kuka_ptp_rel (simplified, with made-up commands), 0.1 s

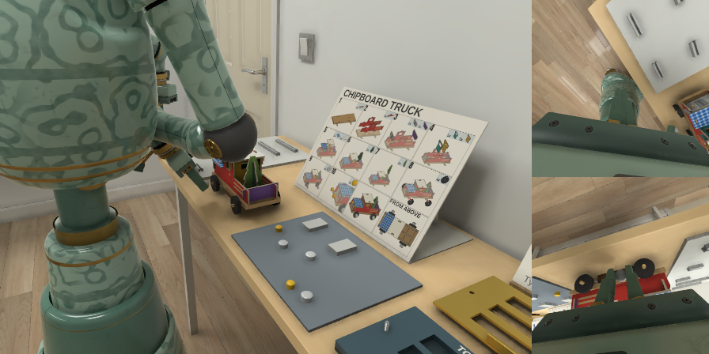R joints 22 15 -88 104 32 -125 155, 272 -55 52, 51 -22 -83, 44 90 4, 19. L joints 46 46 -74 118 88 -109 -57, 333 191 145, 0 2 -100, 34 -94 -2, 0. Torso joints 465. Base. Camera -312 -755 450, 71 59 -39, 64 -77 0

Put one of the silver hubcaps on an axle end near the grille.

R: PTP_REL {A1 -0.04, A2 -3.62, A3 -0.13, A4 -5.26, A5 -3.22, A6 0.42, A7 -0.81}
R: GRIP(0.0)
L: PTP_REL {A1 0.01, A2 -0.04, A3 -0.02, A4 0.00, A5 0.00, A6 -0.04, A7 0.06}
L: GRIP(0.3)
